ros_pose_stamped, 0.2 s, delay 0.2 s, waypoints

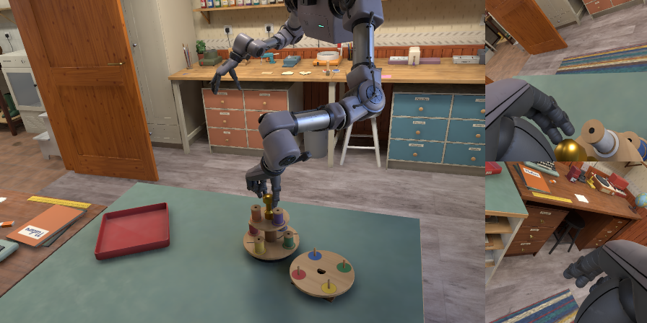R 350 -360 276, 0 0 -100, 100 0 0, 96, tips 15 -12 123, 26 105 124, 5 106 125, -16 106 122, -40 102 103. L 457 454 180, 0 0 -100, -20 98 0, 47, tips 15 -16 124, 23 -78 125, 5 -78 125, -11 -40 67, -27 -38 59. Base. Camera 747 1323 763, -22 -86 -45, -95 29 -9
right_pose: {position: {x: 0.3499, y: -0.3601, z: 0.2758}, orientation: {x: 0.707, y: 0.707, z: 0.000, w: 0.000}}
right_gripper: {position: 0.0960}
right_thumb: {thumb_x: 0.0150, thumb_y: -0.0121, thumb_z: 0.1231}
right_index: {index_x: 0.0259, index_y: 0.1054, index_z: 0.1244}
right_middle: {middle_x: 0.0050, middle_y: 0.1063, middle_z: 0.1253}
right_ring: {ring_x: -0.0161, ring_y: 0.1062, ring_z: 0.1217}
right_little: {little_x: -0.0397, little_y: 0.1020, little_z: 0.1032}
left_pose: {position: {x: 0.4566, y: 0.4535, z: 0.1803}, orientation: {x: -0.100, y: 0.995, z: 0.002, w: 0.001}}
left_gripper: {position: 0.0471}
left_thumb: {thumb_x: 0.0150, thumb_y: -0.0156, thumb_z: 0.1243}
left_index: {index_x: 0.0233, index_y: -0.0777, index_z: 0.1252}
left_middle: {middle_x: 0.0050, middle_y: -0.0777, middle_z: 0.1249}
left_ring: {ring_x: -0.0113, ring_y: -0.0401, ring_z: 0.0666}
left_little: {little_x: -0.0270, little_y: -0.0376, little_z: 0.0592}
base: {forward: 0.0000, left: 0.0000, turn_left: 0.000}

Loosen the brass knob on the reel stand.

right_pose: {position: {x: 0.3501, y: -0.3602, z: 0.2756}, orientation: {x: 0.707, y: 0.707, z: 0.000, w: 0.000}}
left_pose: {position: {x: 0.4565, y: 0.4537, z: 0.1804}, orientation: {x: -0.100, y: 0.995, z: 0.002, w: 0.001}}
left_gripper: {position: 0.0431}
left_thumb: {thumb_x: 0.0150, thumb_y: -0.0196, thumb_z: 0.1243}
left_index: {index_x: 0.0233, index_y: -0.0747, index_z: 0.1252}
left_middle: {middle_x: 0.0050, middle_y: -0.0747, middle_z: 0.1249}
left_ring: {ring_x: -0.0113, ring_y: -0.0409, ring_z: 0.0661}
left_little: {little_x: -0.0270, little_y: -0.0375, little_z: 0.0594}
base: {forward: -0.0001, left: 0.0001, turn_left: 0.000}
